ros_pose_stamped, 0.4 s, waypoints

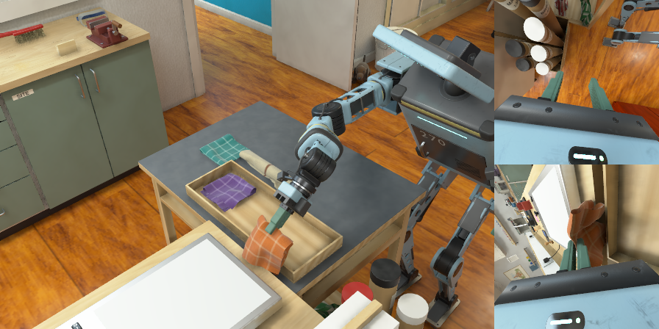R 827 -71 980, 81 0 -58, -58 0 -81, 5. L 432 330 1011, -1 -17 -98, -100 1 1, 49. Base. Camera 1407 593 1890, -48 -62 -62, -76 65 -6
right_pose: {position: {x: 0.8273, y: -0.0711, z: 0.9800}, orientation: {x: -0.630, y: 0.628, z: -0.324, w: 0.324}}
right_gripper: {position: 0.0049}
left_pose: {position: {x: 0.4318, y: 0.3297, z: 1.0110}, orientation: {x: 0.702, y: -0.707, z: 0.059, w: 0.063}}
left_gripper: {position: 0.0493}
base: {forward: 0.0000, left: 0.0000, turn_left: 0.000}

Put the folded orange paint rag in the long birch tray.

right_pose: {position: {x: 0.7197, y: -0.0719, z: 0.9219}, orientation: {x: -0.679, y: 0.674, z: -0.204, w: 0.207}}
right_gripper: {position: 0.0053}
left_pose: {position: {x: 0.4318, y: 0.3296, z: 1.0111}, orientation: {x: 0.702, y: -0.707, z: 0.059, w: 0.063}}
base: {forward: 0.0000, left: -0.0002, turn_left: 0.000}
